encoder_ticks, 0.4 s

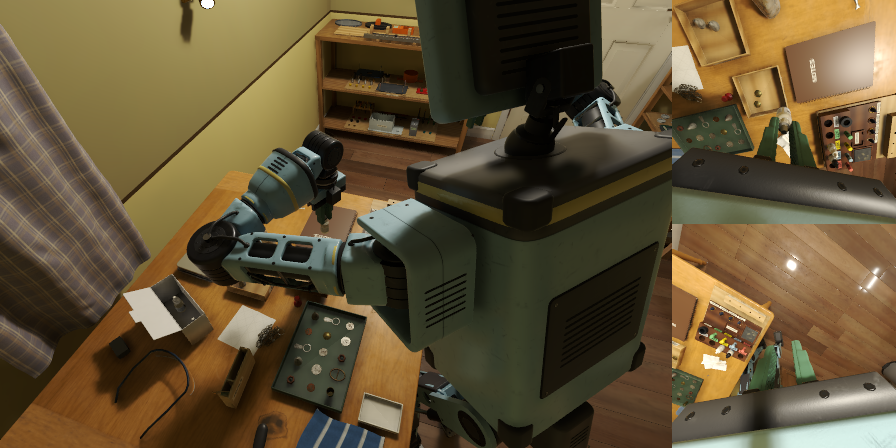R joints 110 51 -61 113 98 -115 62, 438 -265 334, 0 0 -100, 1 -100 0, 23. L joints 94 53 -67 125 85 -103 89, 402 232 201, 0 1 -100, 34 -94 -1, 16. Torso joints 433. Base. Camera -186 485 843, 62 -30 -72, -44 -90 0
3300,2633,1357,3330,3168,736,2753,23,3119,2650,1291,3475,3010,872,3063,16,433,0,0,2048

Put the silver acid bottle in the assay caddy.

3301,2632,1357,3331,3168,735,2754,23,3171,2497,1196,3434,2988,901,3034,10,433,0,0,2048
